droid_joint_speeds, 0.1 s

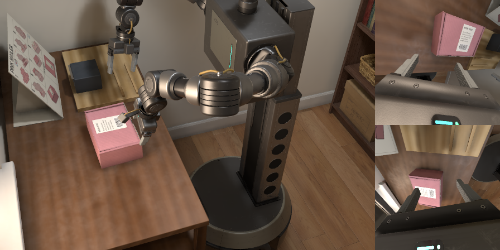R joints 118 36 -112 130 -60 0 78, 467 -176 979, 23 21 -95, -93 -24 -28, 90. L joints 122 37 -125 121 -42 9 -6, 491 164 978, 14 -37 -92, -5 -93 37, 90. Torso joints 685. Base. Camera 750 1309 2096, -26 -68 -69, -94 34 2

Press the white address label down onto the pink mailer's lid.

[0.00, 0.01, 0.00, 0.00, 0.00, 0.00, -0.01, 0.18, 0.02, 0.02, 0.01, 0.03, -0.02, 0.00, 0.01, 0.18, 0.001, 0.000, 0.000, 0.00]
